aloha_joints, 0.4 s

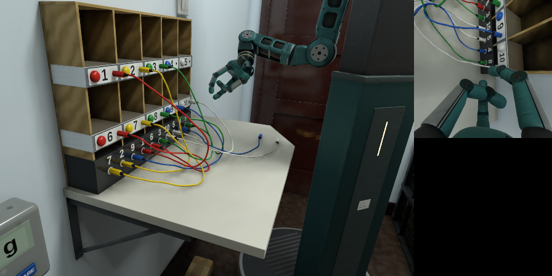R joints -42 -2 104 47 -112 15, 222 336 158, -4 73 -69, 91 31 27, 30, tips 0 30 106, 17 10 152, -17 10 152. Torso joints 801. Base. Camera -676 713 353, 87 -34 -35, -35 -94 4
[-0.724, -0.027, 1.816, 0.816, -1.955, 0.263, 0.20, 0.000, 0.030, 0.106, 0.017, 0.010, 0.152, -0.017, 0.010, 0.152, 0.801, 0.000, 0.000, 0.000]

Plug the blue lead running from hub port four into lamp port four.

[-0.971, -0.191, 2.173, 0.629, -1.945, 1.075, 0.20, 0.000, 0.030, 0.106, 0.017, 0.010, 0.153, -0.017, 0.010, 0.152, 0.801, 0.000, 0.000, 0.000]
